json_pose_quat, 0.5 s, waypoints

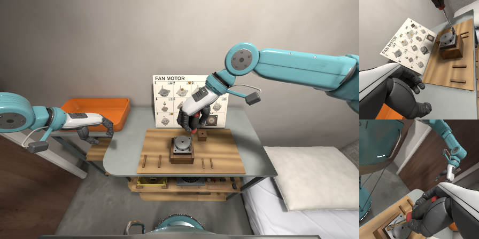R 399 -45 267, 1 -1 -100, -24 97 -1, 18, tips 16 29 124, 23 62 125, 6 62 124. L 399 286 202, -1 -1 -100, -76 65 0, 31, tips 15 -24 124, 24 -70 125, 6 -70 125. Base. Head 0 47. Camera 144 -1 575, 68 0 -73, 0 -100 0
{"right": {"position": [0.399, -0.045, 0.267], "rotation": [0.002, -0.121, 0.993, -0.006], "gripper": 0.018, "thumb": [0.016, 0.029, 0.124], "index": [0.023, 0.062, 0.125], "middle": [0.006, 0.062, 0.124]}, "left": {"position": [0.399, 0.286, 0.202], "rotation": [0.004, 0.421, -0.907, 0.001], "gripper": 0.031, "thumb": [0.015, -0.024, 0.124], "index": [0.024, -0.070, 0.125], "middle": [0.006, -0.070, 0.125]}, "base": [0.000, 0.000, 0.000], "head": [0.000, 0.823]}

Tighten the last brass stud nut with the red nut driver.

{"right": {"position": [0.397, -0.044, 0.267], "rotation": [0.002, -0.425, 0.905, -0.002], "gripper": 0.002, "thumb": [0.016, 0.043, 0.120], "index": [0.022, 0.055, 0.123], "middle": [0.006, 0.056, 0.122]}, "left": {"position": [0.398, 0.287, 0.202], "rotation": [0.005, 0.421, -0.907, 0.001]}, "head": [0.002, 0.824]}
